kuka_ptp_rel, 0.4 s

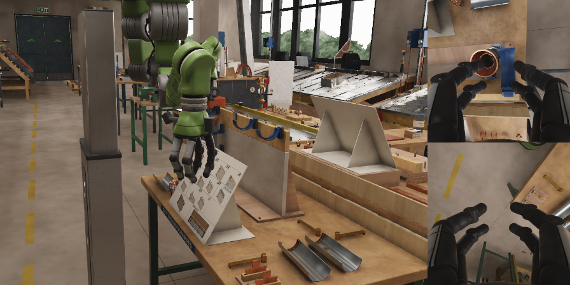R joints 97 -23 85 51 118 150 -14, 29 -589 361, 0 0 -100, 82 57 0, 33, tips 18 -24 146, 18 25 147, -18 24 147, -18 -24 146. L joints 33 5 85 18 110 161 -20, 455 438 405, -12 -10 -99, 10 99 -12, 40, tips 18 28 147, 18 -28 147, -18 -27 146, -18 28 147. Torso joints 836. Base. Camera -274 -1464 647, 36 90 -22, 93 -37 2

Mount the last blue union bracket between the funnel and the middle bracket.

R: PTP_REL {A1 -0.24, A2 0.19, A3 -0.17, A4 -0.06, A5 -0.05, A6 -0.04, A7 0.24}
R: GRIP(33.0)
L: PTP_REL {A1 -0.21, A2 0.42, A3 -0.42, A4 -0.03, A5 -0.04, A6 0.00, A7 0.19}
L: GRIP(39.7)
SET_base({forward 54.3, left -23.2, turn_left -8.62})
